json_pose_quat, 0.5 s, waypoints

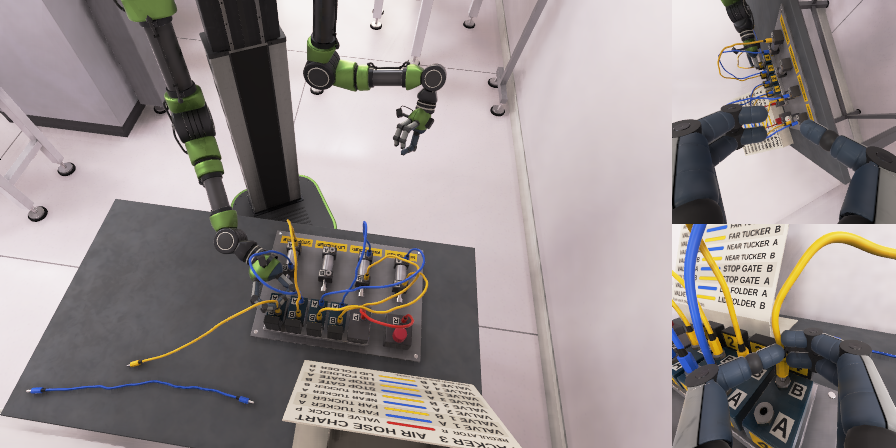R 682 -181 111, 99 -7 -7, -7 -99 8, 0, tips 0 -8 126, 12 5 133, -12 9 130. L 374 330 182, 50 -78 -38, 0 44 -90, 31, tips 0 24 129, 12 -24 130, -12 -24 130. Base. Camera 1018 -181 1073, -46 22 -86, 39 92 2
{"right": {"position": [0.682, -0.181, 0.111], "rotation": [0.051, 0.732, 0.002, 0.679], "gripper": 0.000, "thumb": [0.000, -0.008, 0.126], "index": [0.012, 0.005, 0.133], "middle": [-0.012, 0.009, 0.130]}, "left": {"position": [0.374, 0.330, 0.182], "rotation": [0.219, -0.135, 0.819, -0.513], "gripper": 0.031, "thumb": [0.000, 0.024, 0.129], "index": [0.012, -0.024, 0.130], "middle": [-0.012, -0.024, 0.130]}, "base": [0.000, 0.000, 0.000]}

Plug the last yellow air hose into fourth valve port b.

{"right": {"position": [0.678, -0.181, 0.095], "rotation": [0.052, 0.733, 0.003, 0.679], "thumb": [0.000, 0.003, 0.119], "index": [0.012, -0.008, 0.123], "middle": [-0.012, -0.002, 0.123]}, "left": {"thumb": [0.000, 0.024, 0.130]}}
